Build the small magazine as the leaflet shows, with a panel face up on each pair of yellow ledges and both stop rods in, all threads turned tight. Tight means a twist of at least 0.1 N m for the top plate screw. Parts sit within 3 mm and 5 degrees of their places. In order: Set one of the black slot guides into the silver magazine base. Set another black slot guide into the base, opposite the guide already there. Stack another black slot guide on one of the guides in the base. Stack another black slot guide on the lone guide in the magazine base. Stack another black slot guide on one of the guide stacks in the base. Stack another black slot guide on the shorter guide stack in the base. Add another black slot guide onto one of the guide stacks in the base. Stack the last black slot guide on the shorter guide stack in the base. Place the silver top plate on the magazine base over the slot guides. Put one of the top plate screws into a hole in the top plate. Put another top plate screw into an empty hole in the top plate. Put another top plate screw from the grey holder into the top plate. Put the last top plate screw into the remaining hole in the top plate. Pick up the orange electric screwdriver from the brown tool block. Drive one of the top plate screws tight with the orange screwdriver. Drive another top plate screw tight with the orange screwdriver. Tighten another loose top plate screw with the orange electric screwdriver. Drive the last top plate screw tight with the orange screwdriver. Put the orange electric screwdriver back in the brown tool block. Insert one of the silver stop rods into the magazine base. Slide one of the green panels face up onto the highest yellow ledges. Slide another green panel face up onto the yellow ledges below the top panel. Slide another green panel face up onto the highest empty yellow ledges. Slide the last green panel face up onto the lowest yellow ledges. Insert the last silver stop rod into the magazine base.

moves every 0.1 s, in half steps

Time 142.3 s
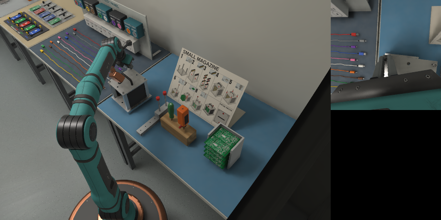C549 R431742545521591537587500450010

R499506498
R499508498
R499508498
R501508498
hold
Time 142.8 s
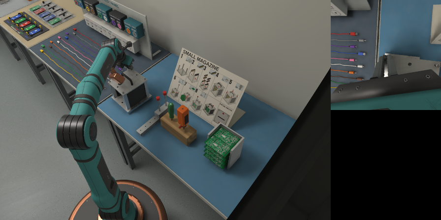C549 R431744545521591537587500450010

hold
hold
R501498498500500500511
hold
hold
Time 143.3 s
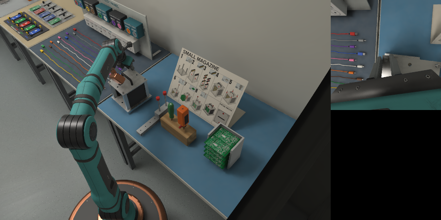C549 R431745545521591537587500450021

hold
R499490496
R499474496
R510466483501506502500
R527466462500514508500
R552476430500528515500
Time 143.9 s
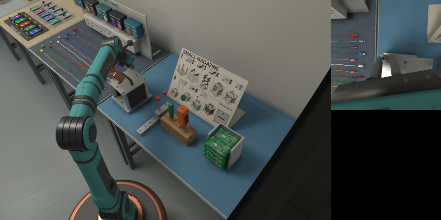C549 R433740542521591536584502446021

R573486400499540519500
R588488378500550523504
R595488367498558525500
R598480362497566528509
R599474364495572528500
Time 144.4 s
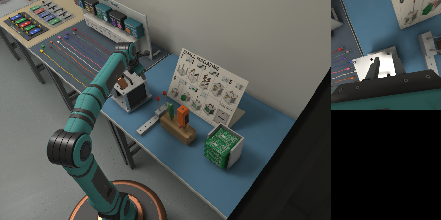C549 R452738517516595528556514418034

R597468365495578528509
R597462365495582528500
R595458365493584527509
R597458365490584525500
R595458367489584521510
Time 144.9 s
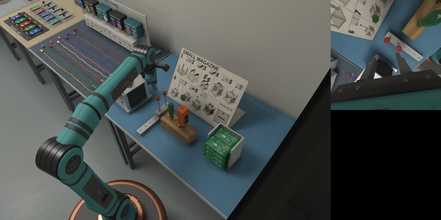C549 R470731492510598517504517401052

R595458367489584520500
R595458367488580518500
R597458367488572516500
R595460367489564511500
R592460372487558507500
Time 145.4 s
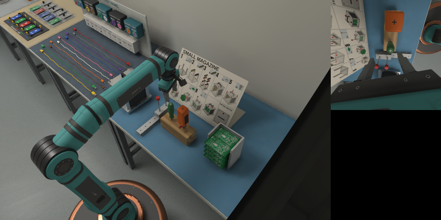C549 R491722462502600505446506416062

R580468388489550505500
R564484413491538504500
R542506441495524503500
R523526469496512501500
R507530488
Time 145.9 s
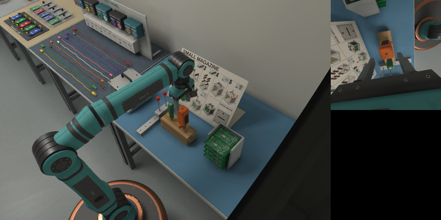C549 R502721447499600501429500430062

R501520498
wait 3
R498498499
hold
R496498499
hold
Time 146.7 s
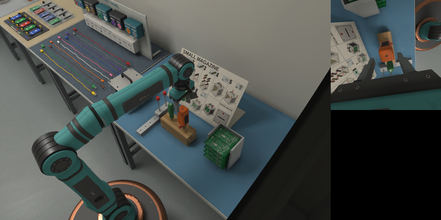C549 R502724447500600500429500430062

R496498499
hold
hold
R498514499
R498532499
R497562497
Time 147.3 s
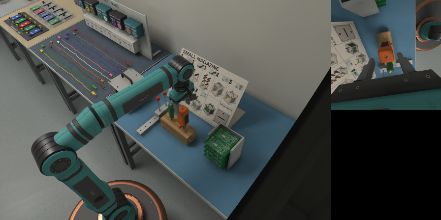C549 R502727447500600500429500430062

R497582497
R499592496
R499584496
R499566496
R497548497
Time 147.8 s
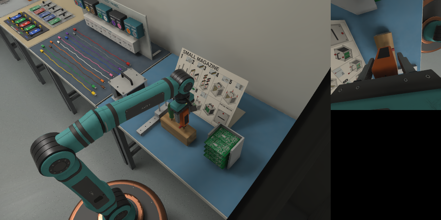C549 R502744446500600500429500430062

R498526499
R498512499500500500460
R498500499500500500460
R498498499500500500460
R498498499500500500460
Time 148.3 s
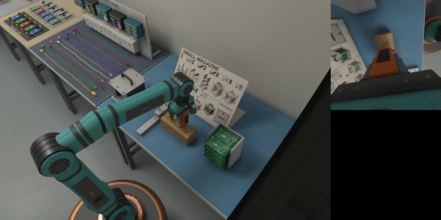C549 R502747446500600500429500430042

R498494499500500500490
R498480499500500500490
R498458499498500501490
R498424499
R498394499
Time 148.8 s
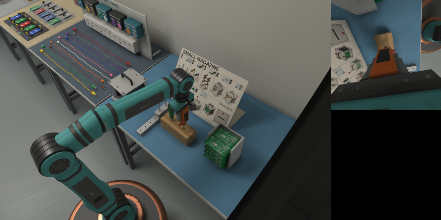C549 R502740446500600500429500430042

R499376498
R496372499
R479388506
R452408513
R409430524
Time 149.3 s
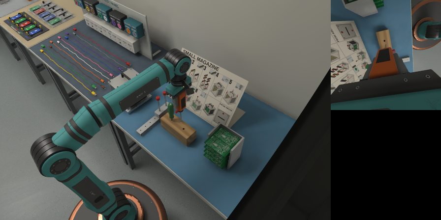C549 R498717448500600499429500430042

R377442537
R364452559
R371456584
R395462612
R419464633
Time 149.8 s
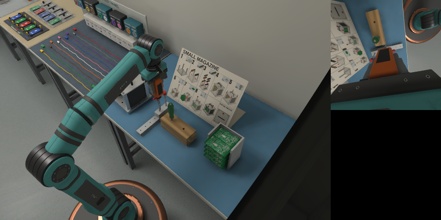C549 R473707463501600499429500430042

R442468650
R459470658
R464474661
R462480661
R450490656
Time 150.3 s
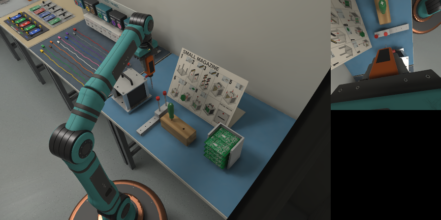C549 R465702493500600499429499430042

R440502648
R434510627
R440516603
R457522565
R476526535
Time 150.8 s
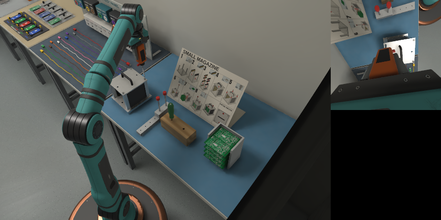C549 R452705519500600499429499430042

hold
R498508501
hold
hold
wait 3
R503496497
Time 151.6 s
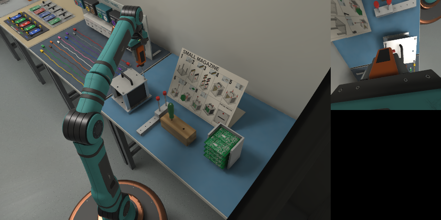C549 R452708520500600499429500430042

hold
hold
R501494496
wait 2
R499500498
R498504499
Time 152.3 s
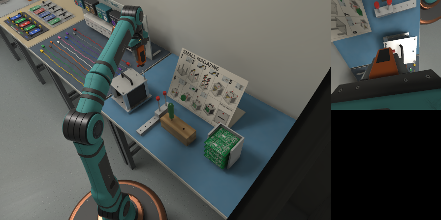C549 R452708520500600499429500430042

R498508499
R498508499
R499508498
R499508498
R499508498
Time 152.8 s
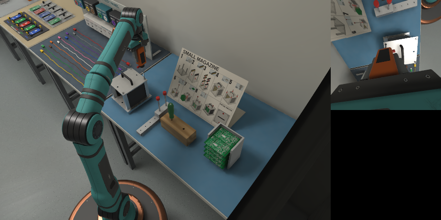C549 R452710520500600500429500430042

R499512498
hold
R500514500
hold
hold
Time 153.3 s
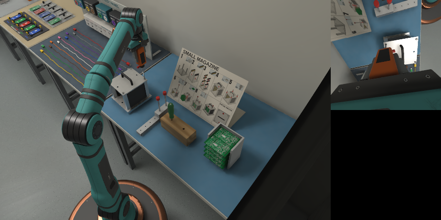C549 R452710520501600500429500430042

R499514498501500502500
R499514498
hold
R500514500
hold
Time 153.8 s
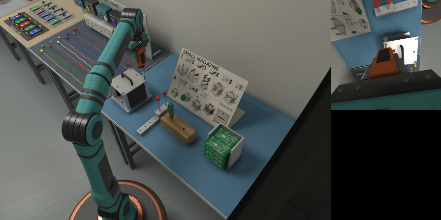C549 R452710520500600500429500430042

R500514500
hold
R499514498
hold
R498514499
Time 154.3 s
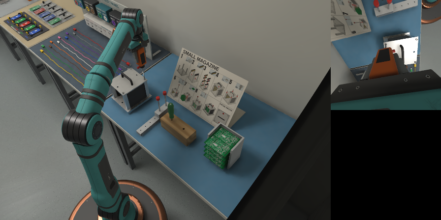C549 R452710520500600500429500430042

hold
R500514500
R500514500
R500514500
hold
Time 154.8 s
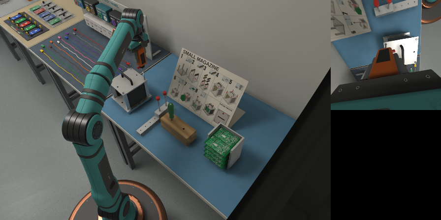C549 R452711520500600500429500430042

hold
R498514499
hold
hold
hold
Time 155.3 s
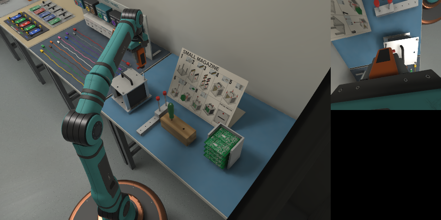C549 R452711520501600500430500429042

hold
hold
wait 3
R500498500
R500482500
R497464503
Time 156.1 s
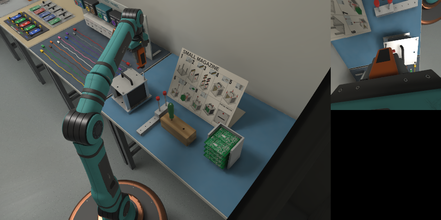C549 R452711520500600499429500429042

R489446507
R470446527
R449464551
R425494584
R411502602
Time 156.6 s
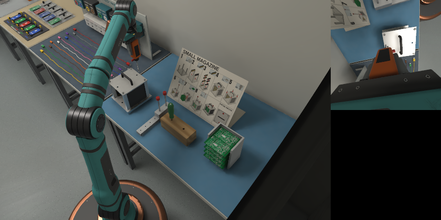C549 R443704530500600500429500430042

R410502598
R423502583
R449510551
R474516526
R491512506
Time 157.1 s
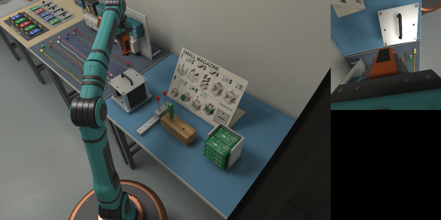C549 R430707544500600500429500430042

hold
hold
hold
R501500496
R501504496
R501506496
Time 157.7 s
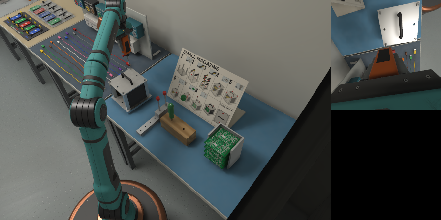C549 R430709544500600500429500430042

R501508496
R499508496
R499508496
R499512498
R499514498
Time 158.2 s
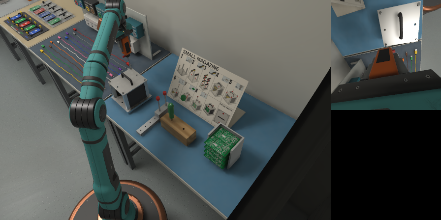C549 R430709544500600501429501430042

R499516498
hold
hold
R500516500
hold
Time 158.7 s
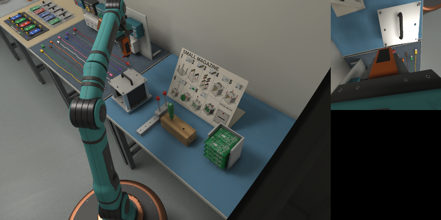C549 R430710544500600500429501430042

R499516498
R499516498
R499516498
hold
R499516498
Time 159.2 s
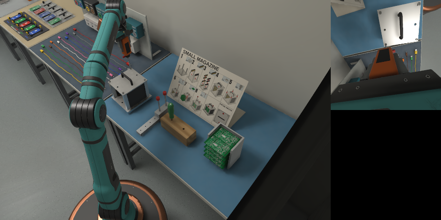C549 R430710544500600500429501430042

R499516498
R499516498
hold
R499516498
R499516498
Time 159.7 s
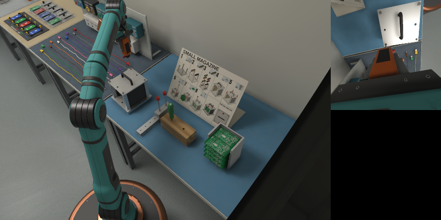C549 R430710544500600501429501430042

R499516498
hold
R499516498
R499516498
R499516498
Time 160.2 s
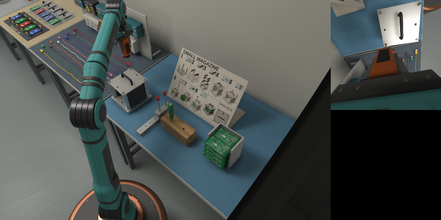C549 R430711544500600501429501430042

hold
R499516498
hold
R499516498
R499514498
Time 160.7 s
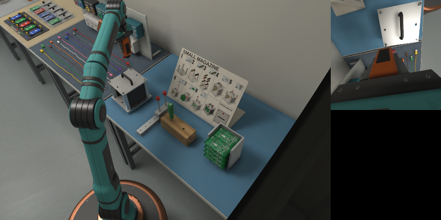C549 R430711544500600501429501429042

hold
hold
hold
hold
hold
R499498498
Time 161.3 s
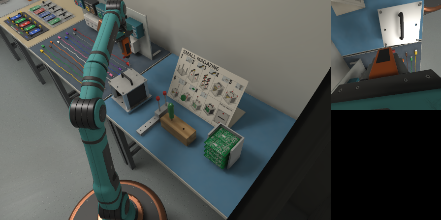C549 R430711544500600500430501429042

R499480498
R496460493
R485438483
R458428459
R431438433
